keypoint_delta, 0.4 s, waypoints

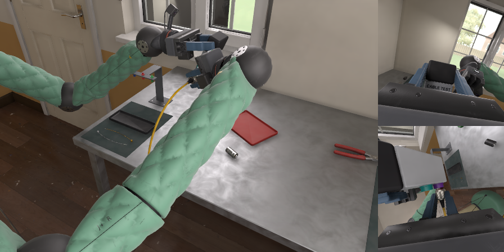R 13 370 703, -54 49 68, 40 87 -31, 20. L 69 288 749, 86 -17 -47, -49 -7 -87, 60. Camera 1578, 0 60 80, 100 0 0

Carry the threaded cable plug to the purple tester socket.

R498499498508518495493484507 L499500499506500509496500492
